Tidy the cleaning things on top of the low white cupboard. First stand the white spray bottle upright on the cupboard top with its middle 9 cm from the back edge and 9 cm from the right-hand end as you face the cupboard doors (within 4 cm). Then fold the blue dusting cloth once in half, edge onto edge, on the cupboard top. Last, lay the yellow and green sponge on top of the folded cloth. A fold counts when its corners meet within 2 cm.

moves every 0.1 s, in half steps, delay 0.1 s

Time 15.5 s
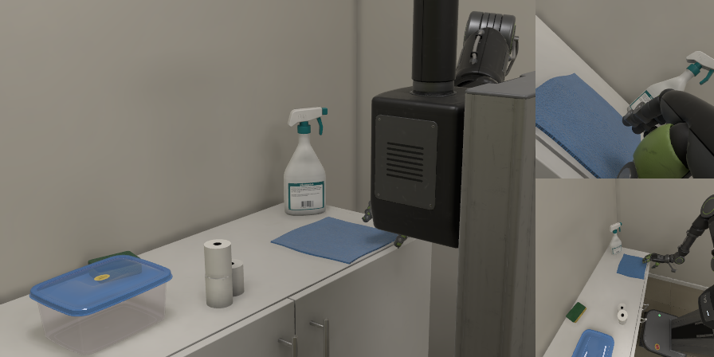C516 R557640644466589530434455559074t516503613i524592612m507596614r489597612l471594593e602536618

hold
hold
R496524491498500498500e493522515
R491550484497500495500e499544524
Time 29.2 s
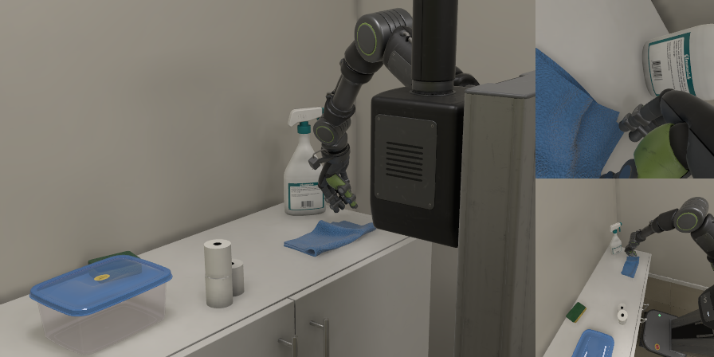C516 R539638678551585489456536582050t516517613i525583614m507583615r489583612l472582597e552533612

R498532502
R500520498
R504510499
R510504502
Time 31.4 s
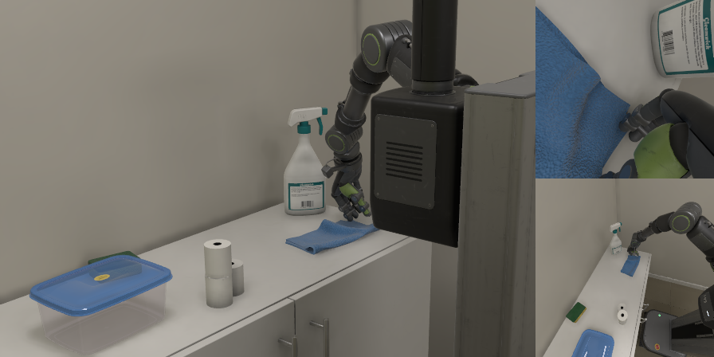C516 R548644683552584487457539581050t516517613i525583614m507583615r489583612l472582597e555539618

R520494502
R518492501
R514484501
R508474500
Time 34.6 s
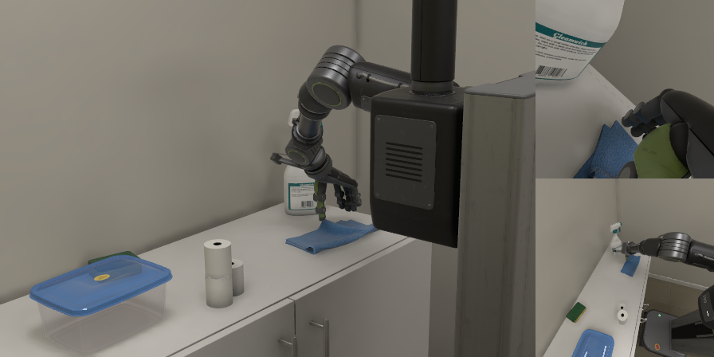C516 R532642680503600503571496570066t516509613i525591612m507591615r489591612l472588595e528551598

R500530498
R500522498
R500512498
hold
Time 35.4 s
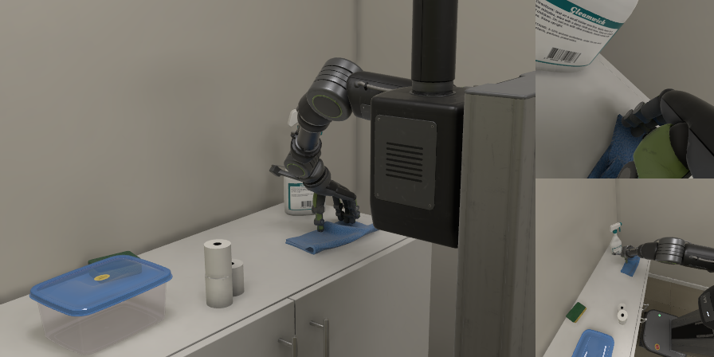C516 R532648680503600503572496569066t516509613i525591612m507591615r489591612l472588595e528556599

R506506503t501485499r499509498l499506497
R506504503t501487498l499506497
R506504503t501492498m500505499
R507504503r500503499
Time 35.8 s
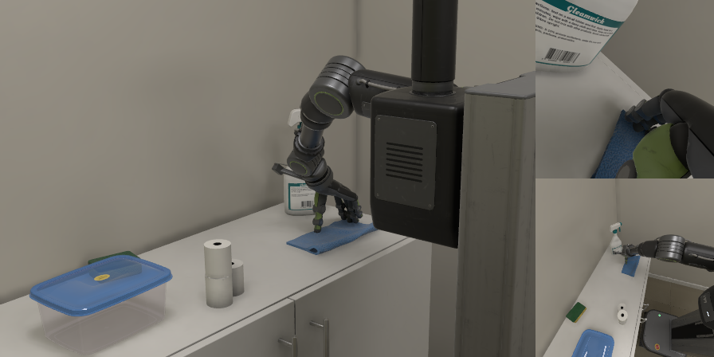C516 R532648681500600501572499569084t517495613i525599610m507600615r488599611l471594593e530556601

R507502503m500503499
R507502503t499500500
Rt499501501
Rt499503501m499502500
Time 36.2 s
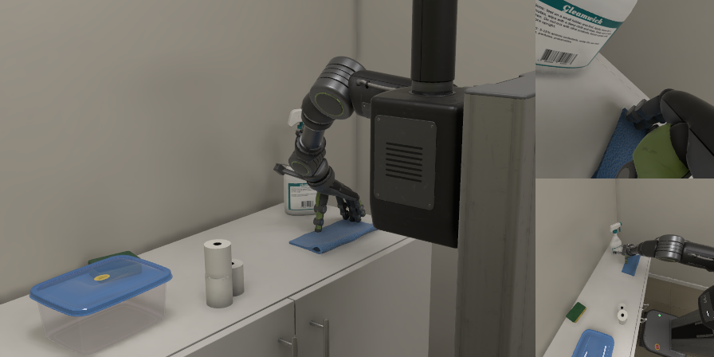C516 R533649682501600501572499569084t517493612i525599610m507603614r488602610l470597591e530556602

R502492498t500504501
R501480496t500504501
R496456491t500504501m500500501
R487436483500496500500m500498500
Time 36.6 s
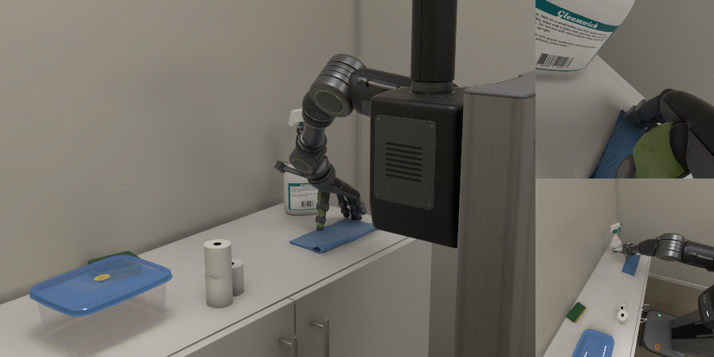C516 R534647682500600500572499569084t517497613i525599610m506605614r488602610l470597591e530555602

R469436468500484500500
R454450455500472500500e496442458
R450468452500470500500e500448465
R455480457500474500500e505458474
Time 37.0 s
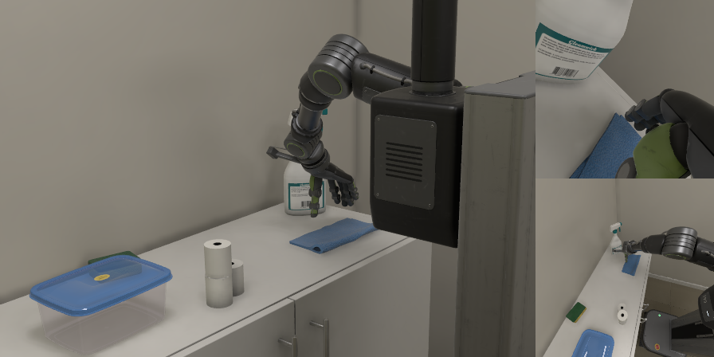C516 R527636676500600501563499577084t517498614i525599610m506602614r488602610l470597591e529545595

R473490472498484500500e503478486
hold
hold
hold
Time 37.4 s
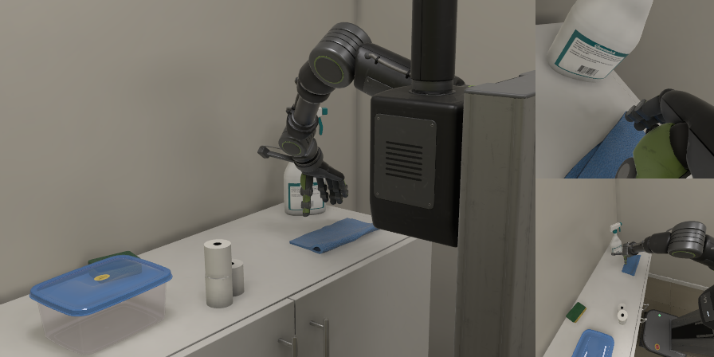C516 R523634672501600500556500583084t517498614i525599610m506602614r488602610l470597591e530540592

hold
R476494485501492504500t500501500i500499500m501499500r500496501l501498501e505488495
R451490470503482507500t500507501i500496501m501497501e508476489
R425482457502474511500t500502499i500499500m500497500r500499500l501499500e510468481
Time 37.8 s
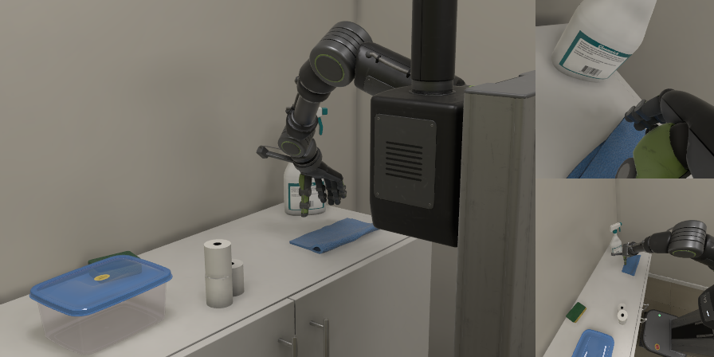C516 R520634671499600500553500585084t517499614i525597611m506602614r488600611l471596592e530539592

R410480448502470511500t500504500i500499500m500497500r500500501l500499500e510468481
R401478444504468513500t500511500i500498500m500495500e511470484
R399480444504466513500t499500500i501504499m500499500e514472488
R401480444503466515500e513478494
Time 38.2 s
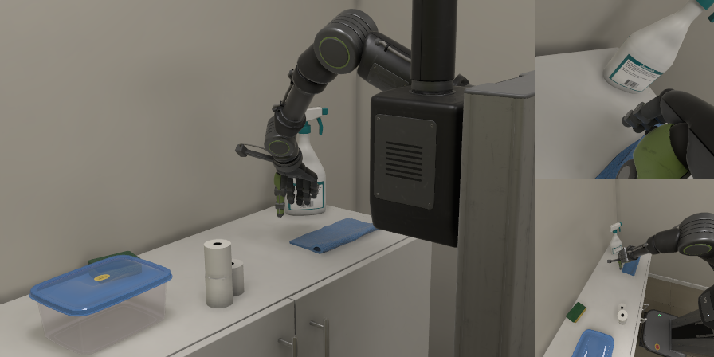C516 R503631662492600501536502593070t517507614i524590612m507597614r488598611l471595592e532534588

R401480444501466515500t500494499e513482498
R399478444501466515500i500503499e511486504
R399478444504466513500e510492510
R399478444504464513500e506498511
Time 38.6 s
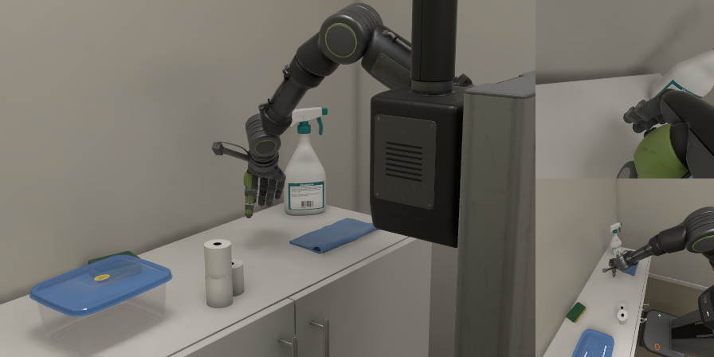C516 R484627651483599500514502599078t516502613i525596611m507598614r489597612l471595592e534530588

R399478444504466513500e502504511
R401480444503466515500e495510505
R400480446503466515500
R399480444501464515500e489520506
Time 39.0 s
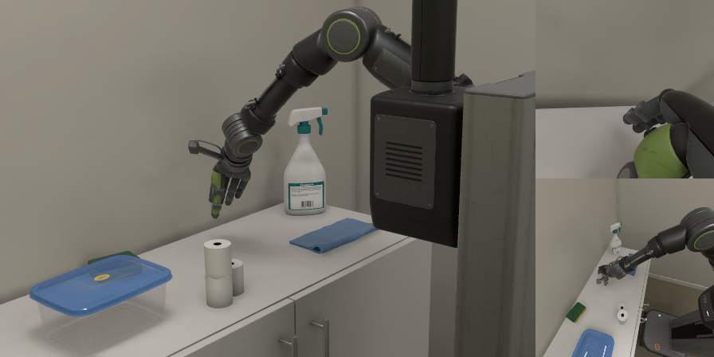C516 R464623641475597498491500600078t516502613i525594611m507598614r489597612l471595592e534531589

R399480444502466513500e488524508
R400480446504466513500e484528507
R400480446504466513500e481534503
R399478444503466515500e479542504
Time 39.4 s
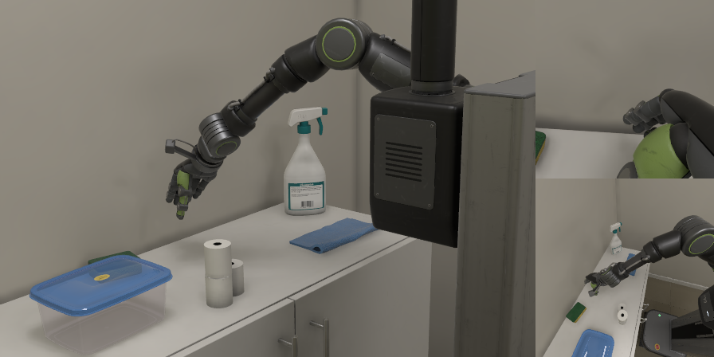C516 R444620630468594493468497595078t516502613i525594611m507598614r489597612l471595592e532535591

R399480444503466515500
R400480446503466515500
R402480447504466513500
R417482456502472511500
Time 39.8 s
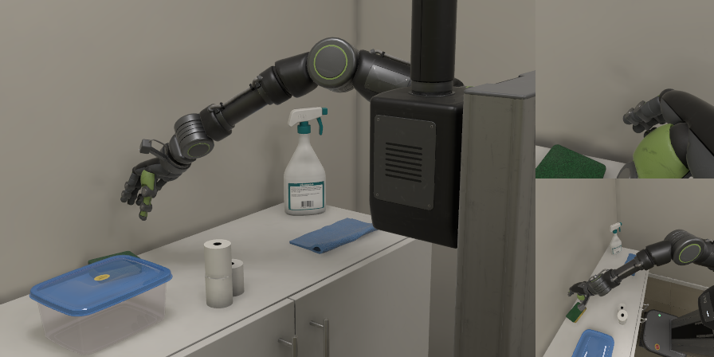C516 R425616620462592487449491585078t516502613i525594611m507598614r489597612l471595592e528544592

R435486465502478511500
R465492481
R485496491501494504500
hold
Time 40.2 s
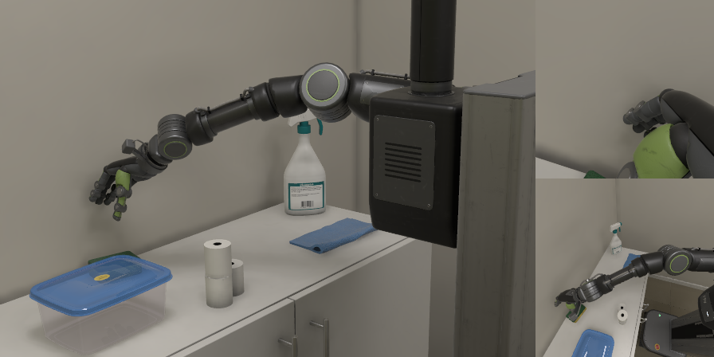C516 R414614614460590483439487578078t516502613i525594611m507598614r489597612l471595592e524557591

hold
R502498498
hold
hold
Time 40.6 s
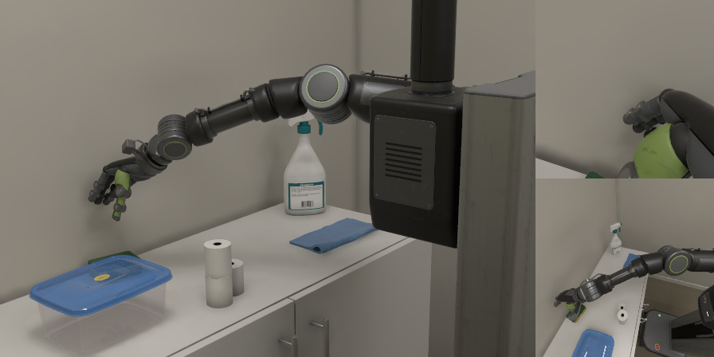C516 R414614614459590483438487578078t516502613i525594611m507598614r489597612l471595592e524557591

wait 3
R502498500
hold
hold
R502500498
hold
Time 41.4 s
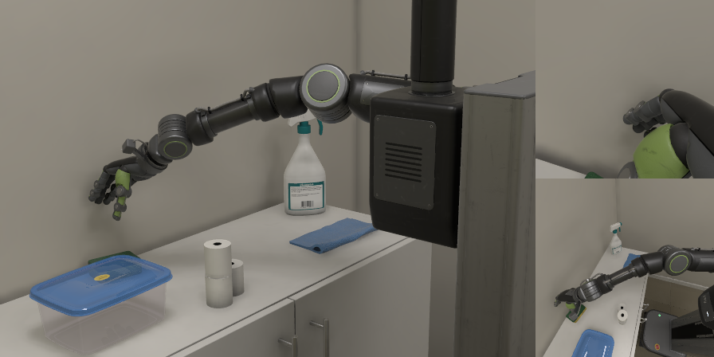C516 R414614614459590483438487578078t516502613i525594611m507598614r489597612l471595592e524557591

hold
R502502498
R502512498e500516502
R500530498e502536502
R500548498e500550502
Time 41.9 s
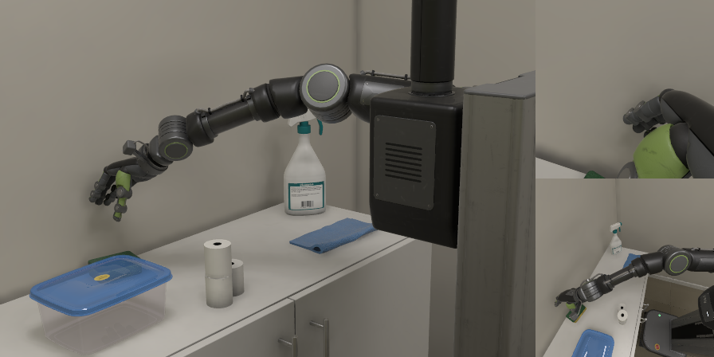C516 R414615614459590483438487578078t516502613i525594611m507598614r489597612l471595592e524558591

R500552498e498550500
R502548498e498546498
R502548498e498548498
R502548498e500550500
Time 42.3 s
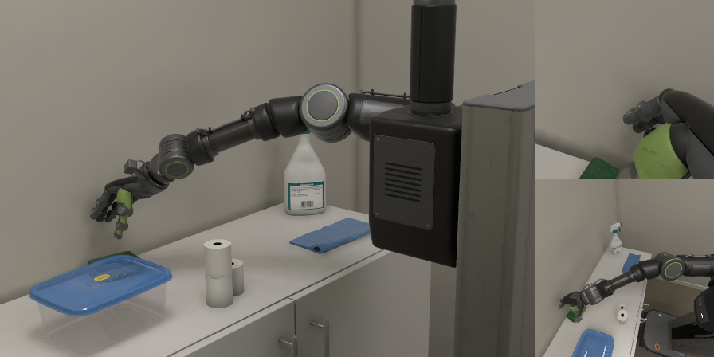C516 R414625614459590483439487578078t516502613i525594611m507598614r489597612l471595592e524567591

R500548498e500552500
R500544498e500548500
R500532498e502540500
R503518496e500524502
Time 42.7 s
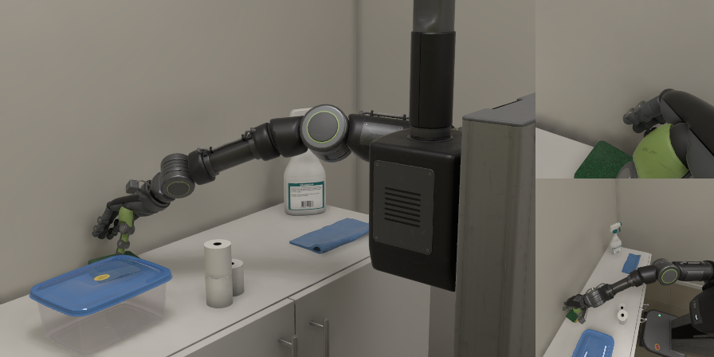C516 R414633614459590483438487578078t516502613i525594611m507598614r489597612l471595592e524576591

hold
hold
hold
hold
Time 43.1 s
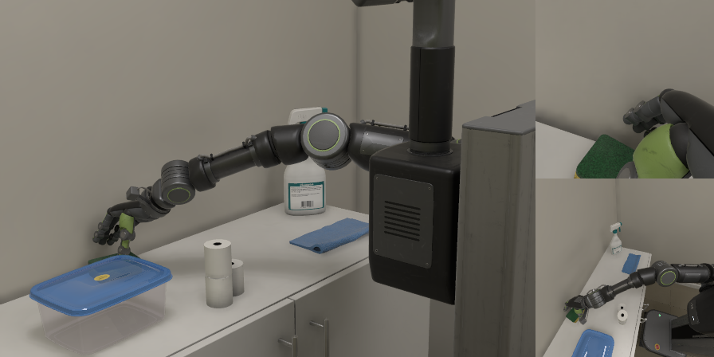C516 R414636614459590483439487578078t516502613i525594611m507598614r489597612l471595592e524579591

hold
R498520502t500507500i500494501m500495500r500497500l500500501
R495540505t500512500m500489500r500491500l501496503
R493554507t500512500i500494501m500489500r500491499l501494503
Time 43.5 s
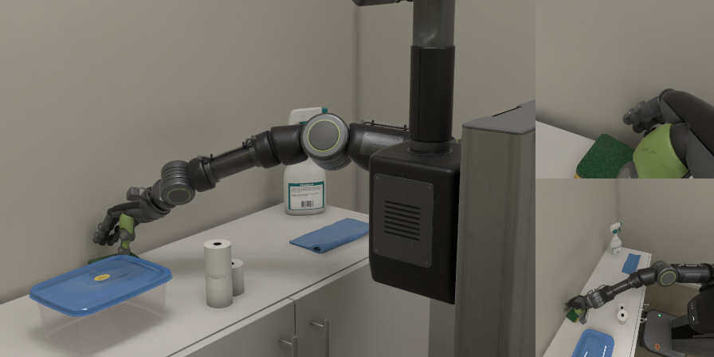C516 R414637614459590483438487578076t516503613i525593612m506597614r489596612l471595592e524580591

R493548505t500506500i500498500m500495500l501494503
R498530502t500501500i500498500r500501499l500496502
Rt500507500i500495500m500498500r500496500l500494502
Rt500513499i500493500m500496500r500492500l500492503
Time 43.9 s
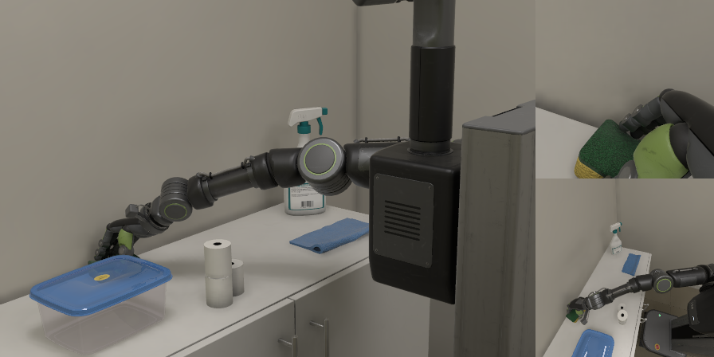C516 R413645616459590483438487578057t517512613i525583614m507588614r489588611l472588595e523591589

R500508498r500491500
Rt500509499m500496500r500492500l500493502
Rt500506500i500498500m500496500r500492500l500494501
Rt499504500
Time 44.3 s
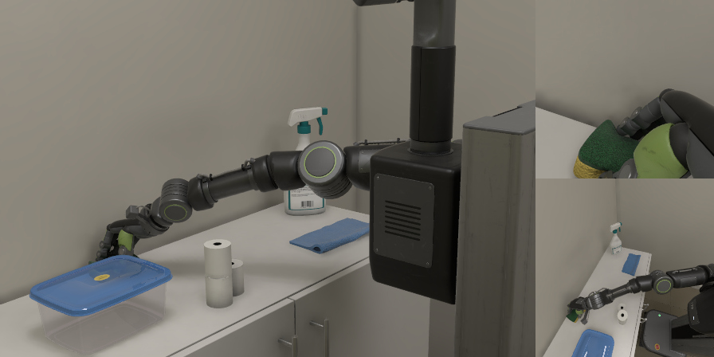C516 R413646616459590483439486578046t517518613i525576614m507584614r489581611l472580598e523592589

Rt499503500r500494500
Rm500498500r500495500l500497501
R503496494t499503500
R505480493
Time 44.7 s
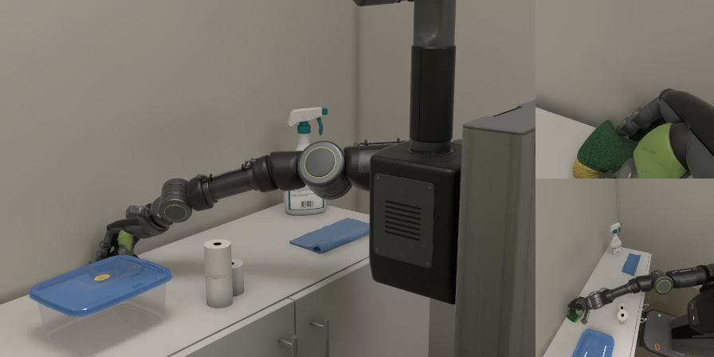C516 R413646616459590483439486578046t517517613i525576614m507582614r489577612l472577598e523592589

R513464494r500496500
R526452503
R536452513
R542462516m500499500r500496499l500499500
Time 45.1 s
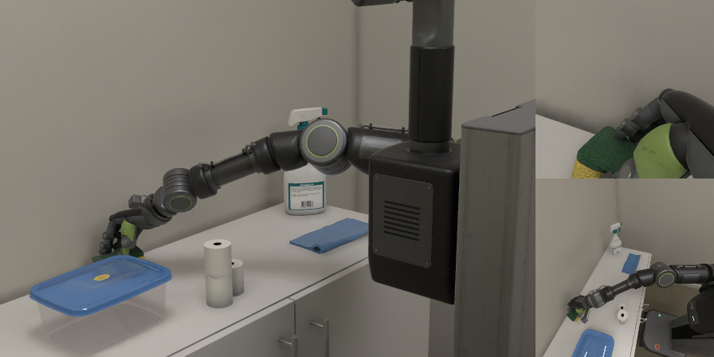C516 R414640616459590483438487578046t517516614i525574614m507581614r489576612l472575599e524582592

R534476513
R519488508l500499500
R508496501
hold
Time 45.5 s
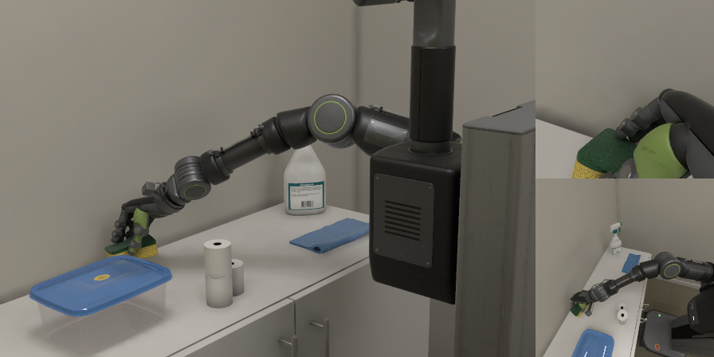C516 R421635619459590483439487578046t517516614i525574614m507581614r488574611l472574599e528570594

hold
R526492511500498500500
R554488527502496502500e530446514
R584482542501494504500e540422504
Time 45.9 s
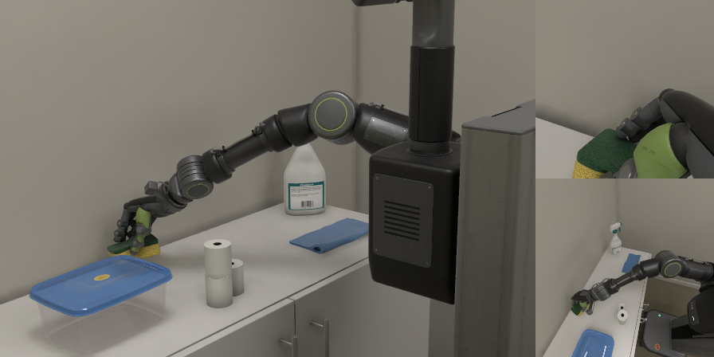C516 R423635620459590482438487577046t517516614i525574614m507581614r488574611l472574599e528569595

R601484548501490504500e532420473
R610482553502490502500e523426453
R614482556502492502500e528440471
R614482556501492504500m500499500e539450499
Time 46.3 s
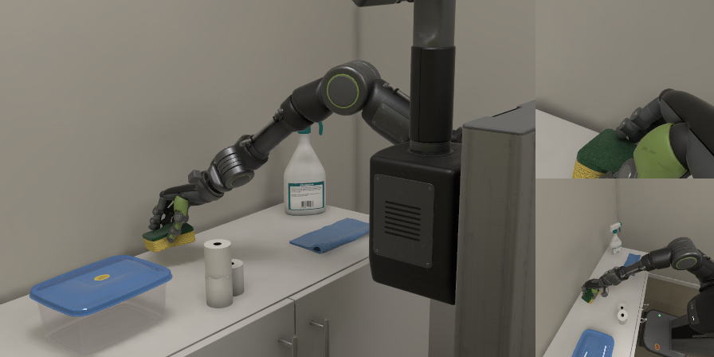C516 R442631630458589481434484573046t517516614i525574614m507581614r488574611l472574599e534554591

R614486556501492504500e549460520
R612488554503490505500l500499500
R613490550503490505500
R613492548501490504500
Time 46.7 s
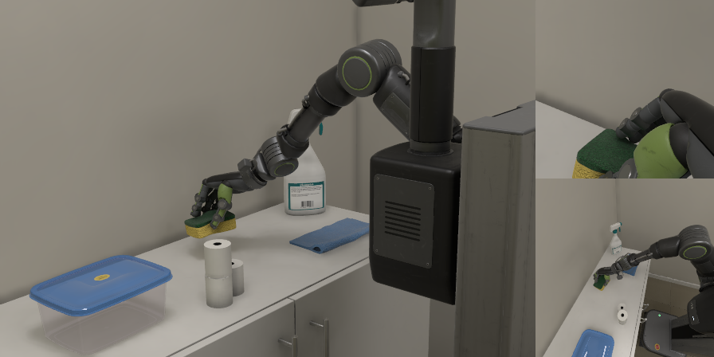C516 R463629641456587480431481570045t517516614i525573614m507581614r488574611l472574599e542546592

R613494548501490504500e553482534
R615498548501490504500e543488531
R615500546501492504500e541494530
R614502544502492502500
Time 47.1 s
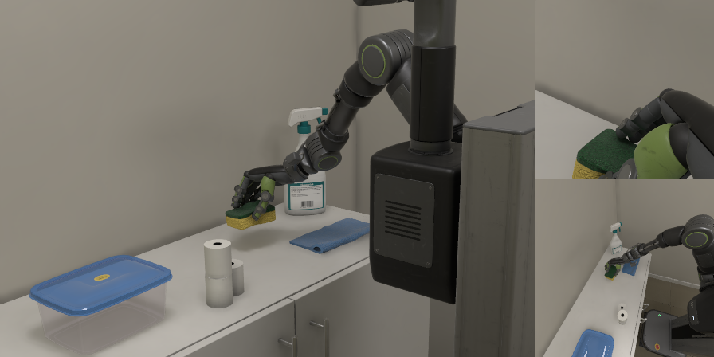C516 R482628649454586478428478566045t517516614i525573614m507581614r488574611l472574599e552542598

R614504542502492502500
R617508540503490505500
R617510540503490505500
R615510540501490504500
